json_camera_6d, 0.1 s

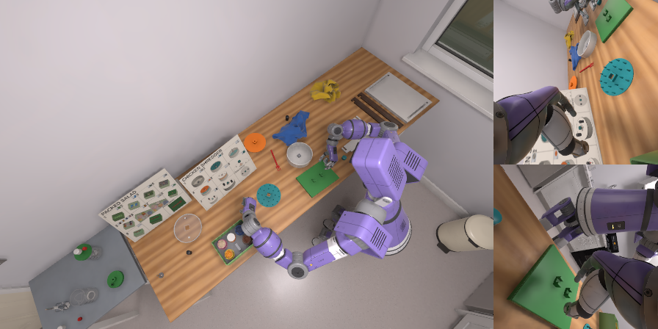R 466 -2 1456, -46 57 68, 44 81 -38, 27, tips 15 17 124, 15 76 125, 7 43 74, -10 40 66. L -14 222 1307, -46 11 88, -42 85 -32, 35, tips 15 -13 124, 15 -81 125, 6 -44 74, -10 -40 66. Base. Camera 1471, -9 -39 -92
{"right": {"position": [0.466, -0.002, 1.456], "rotation": [0.773, -0.121, 0.623, 0.436, 0.814, -0.383], "gripper": 0.027, "thumb": [0.015, 0.017, 0.124], "index": [0.015, 0.076, 0.125], "middle": [0.007, 0.043, 0.074], "ring": [-0.010, 0.040, 0.066]}, "left": {"position": [-0.014, 0.222, 1.307], "rotation": [0.785, 0.515, 0.344, -0.416, 0.850, -0.321], "gripper": 0.035, "thumb": [0.015, -0.013, 0.124], "index": [0.015, -0.081, 0.125], "middle": [0.006, -0.044, 0.074], "ring": [-0.010, -0.040, 0.066]}, "base": [0.000, 0.000, 0.000]}

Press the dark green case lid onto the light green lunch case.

{"right": {"position": [0.474, 0.031, 1.458], "rotation": [0.735, -0.181, 0.653, 0.522, 0.767, -0.374], "gripper": 0.028, "thumb": [0.015, 0.017, 0.124], "index": [0.015, 0.076, 0.125], "middle": [0.007, 0.043, 0.074], "ring": [-0.010, 0.040, 0.066]}, "left": {"position": [-0.014, 0.223, 1.307], "rotation": [0.786, 0.514, 0.344, -0.416, 0.851, -0.321], "gripper": 0.035, "thumb": [0.015, -0.013, 0.124], "index": [0.015, -0.081, 0.125], "middle": [0.006, -0.044, 0.074], "ring": [-0.010, -0.041, 0.066]}, "base": [0.000, 0.000, 0.000]}
